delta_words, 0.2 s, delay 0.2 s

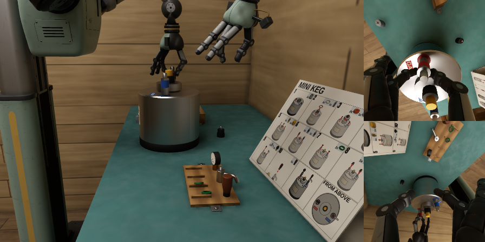R 135 47 809, -19 95 25, -81 0 -59, 39, tips 0 -29 145, 23 102 129, 0 27 147, -23 100 131. L -37 126 1143, 0 100 0, 92 -1 -38, 20, tips 0 19 144, 23 -78 145, 0 -19 145, -23 -77 145. Base. Camera 388, 0 28 96, 100 0 0

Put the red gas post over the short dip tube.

R right 0 tipaway 0 close 1t500500500i500500500m500500500r500503497 L left 1 down 2 away 2 cw 48 close 15t500477489i500500500m500536480r500499500 B500500500
